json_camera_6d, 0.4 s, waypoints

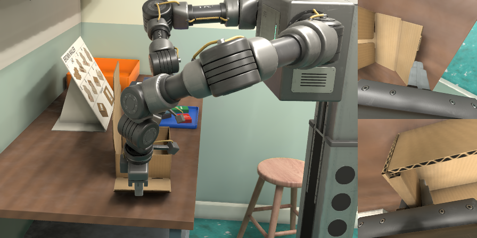R -126 76 1736, -43 86 27, 4 32 -95, 14. L -102 182 1357, -4 77 64, 3 64 -76, 0. Base. Camera 653, 4 -95 -32
{"right": {"position": [-0.126, 0.076, 1.736], "rotation": [0.904, 0.392, 0.172, 0.043, 0.317, -0.948], "gripper": 0.014}, "left": {"position": [-0.102, 0.182, 1.357], "rotation": [0.999, 0.014, 0.050, 0.029, 0.644, -0.765], "gripper": 0.000}, "base": [0.000, 0.000, 0.000]}

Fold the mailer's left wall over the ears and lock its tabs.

{"right": {"position": [-0.132, 0.087, 1.742], "rotation": [0.883, 0.433, 0.182, 0.037, 0.323, -0.946], "gripper": 0.014}, "left": {"position": [-0.103, 0.169, 1.374], "rotation": [0.999, 0.020, 0.050, 0.008, 0.856, -0.516], "gripper": 0.000}, "base": [0.000, 0.000, -0.001]}
